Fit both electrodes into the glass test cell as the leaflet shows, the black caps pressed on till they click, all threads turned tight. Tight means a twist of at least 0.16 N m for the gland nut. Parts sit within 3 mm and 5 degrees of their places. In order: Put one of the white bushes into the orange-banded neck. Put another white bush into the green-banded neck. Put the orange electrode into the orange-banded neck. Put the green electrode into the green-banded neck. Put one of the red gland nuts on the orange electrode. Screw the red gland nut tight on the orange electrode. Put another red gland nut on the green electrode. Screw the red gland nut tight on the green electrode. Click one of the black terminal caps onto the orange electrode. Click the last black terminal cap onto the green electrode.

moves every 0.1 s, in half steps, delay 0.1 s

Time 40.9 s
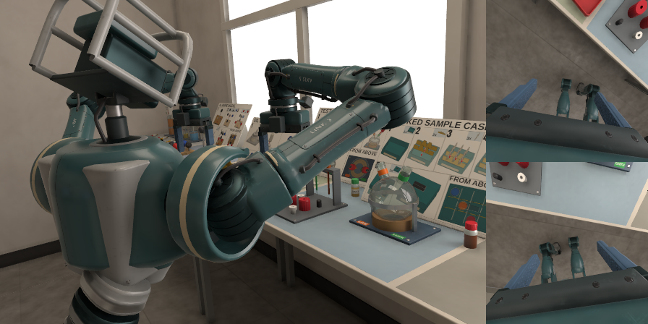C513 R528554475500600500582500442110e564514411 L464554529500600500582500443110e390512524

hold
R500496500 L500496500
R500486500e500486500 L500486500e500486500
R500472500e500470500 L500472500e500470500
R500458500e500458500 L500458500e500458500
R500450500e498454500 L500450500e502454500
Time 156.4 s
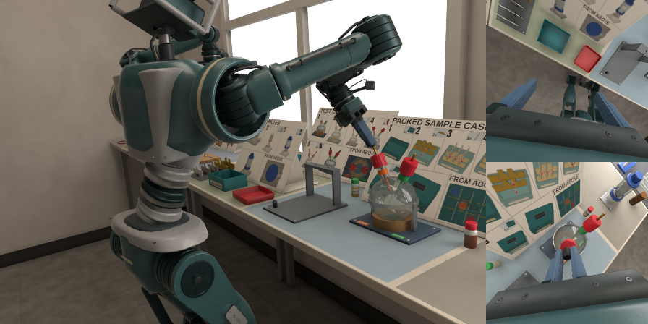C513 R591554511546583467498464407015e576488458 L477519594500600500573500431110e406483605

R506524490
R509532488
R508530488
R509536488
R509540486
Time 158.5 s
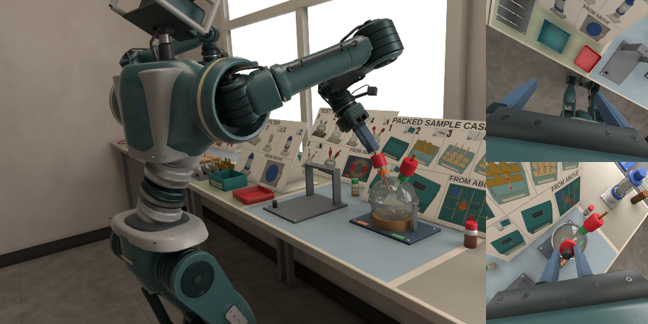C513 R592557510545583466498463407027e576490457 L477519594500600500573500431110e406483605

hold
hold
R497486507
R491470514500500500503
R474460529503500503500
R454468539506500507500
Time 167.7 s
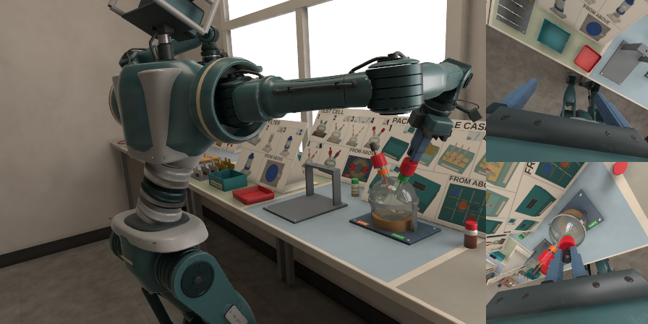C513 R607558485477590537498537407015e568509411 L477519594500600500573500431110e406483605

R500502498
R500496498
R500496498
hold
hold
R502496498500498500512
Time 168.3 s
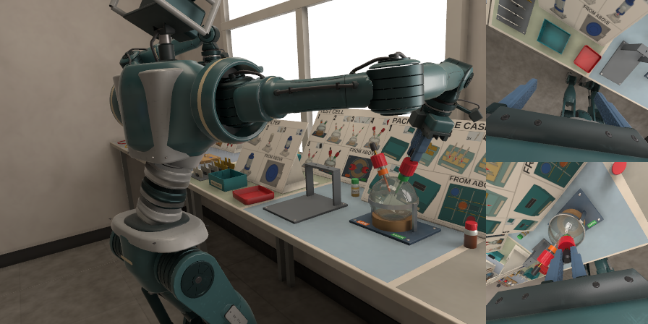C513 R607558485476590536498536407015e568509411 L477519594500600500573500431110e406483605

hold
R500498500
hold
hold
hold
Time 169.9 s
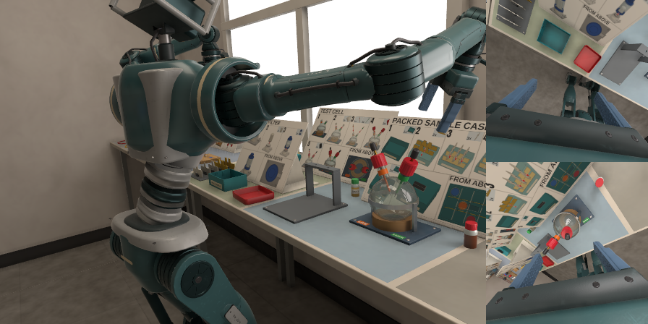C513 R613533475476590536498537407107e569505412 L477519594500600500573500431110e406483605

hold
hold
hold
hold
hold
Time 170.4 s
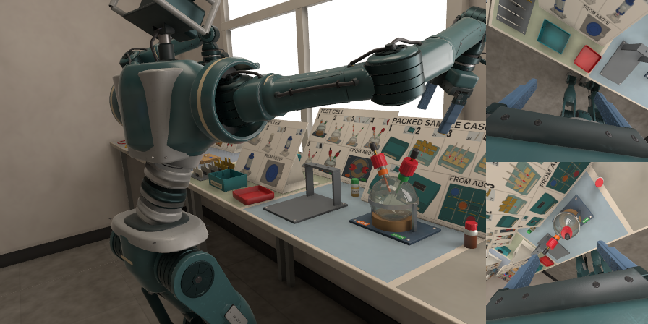C513 R613534475476590536498537407110e569505412 L477519594500600500573500431110e406483605

hold
hold
hold
hold
hold
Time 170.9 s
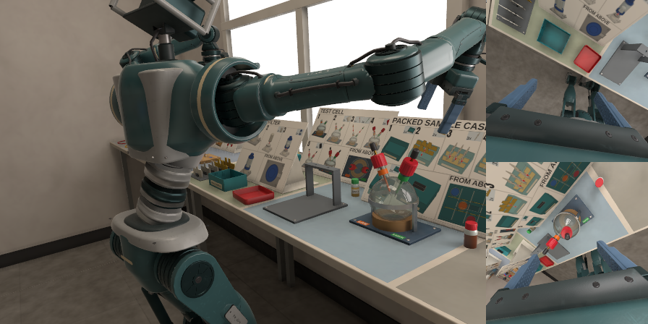C513 R613534475476590536498537407110e569505412 L477519594500600500573500431110e406483605

done
